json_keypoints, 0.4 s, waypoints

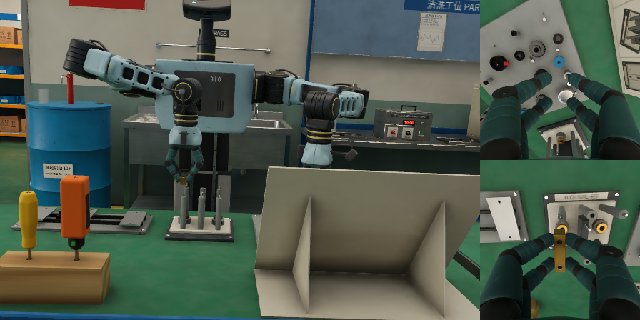R 422 -30 139, 0 -1 -100, 3 100 -1, 9, tips 19 -13 130, 19 12 131, -19 12 131, -19 -13 131. L 524 295 125, 0 0 -100, 92 -40 0, 19, tips 18 17 131, 19 -18 131, -19 -18 131, -19 17 131. Base. Camera 1563 62 415, -98 4 -19, 4 100 5
{"right": {"points": [422.4, -29.3, 259.3, 421.6, -44.7, 139.5, 422.4, -16.0, 139.2], "thumb": [18.6, -12.9, 130.2], "index": [18.6, 12.0, 130.6], "middle": [-18.6, 12.3, 130.7], "ring": [-18.6, -12.5, 130.7]}, "left": {"points": [523.8, 295.6, 245.5, 541.4, 287.6, 125.5, 506.1, 303.2, 125.5], "thumb": [18.5, 17.2, 130.9], "index": [18.6, -17.5, 131.0], "middle": [-18.6, -18.0, 131.1], "ring": [-18.6, 17.4, 131.1]}, "base": [0.0, 0.0, 0.000]}

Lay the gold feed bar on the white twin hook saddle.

{"right": {"points": [425.8, 19.8, 251.4, 425.4, 9.9, 131.4, 425.8, 29.8, 131.4], "thumb": [18.6, -4.2, 126.6], "index": [18.6, -2.7, 123.9], "middle": [-18.6, -3.1, 123.9], "ring": [-18.6, 3.0, 123.9]}, "left": {"points": [523.6, 295.9, 245.4, 541.3, 287.9, 125.4, 505.8, 303.5, 125.4], "thumb": [18.5, 17.3, 130.9], "index": [18.6, -17.7, 130.5], "middle": [-18.6, -18.0, 130.6], "ring": [-18.6, 17.7, 130.9]}, "base": [-0.1, -0.1, 0.000]}
